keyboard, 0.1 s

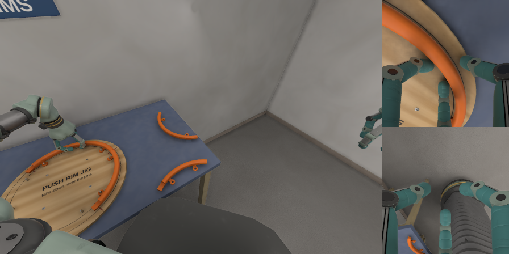R 549 333 286, 1 100 0, -23 0 -97, 46, tips 0 -32 147, 27 16 147, -27 16 147. L -555 542 447, -3 100 7, -33 -7 94, 39, tips 0 31 146, 21 -15 145, -21 -15 145. Base. Camera 569, 0 69 73, 100 0 0

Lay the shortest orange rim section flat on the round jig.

L> d1 r5 z5 index 1 0 0
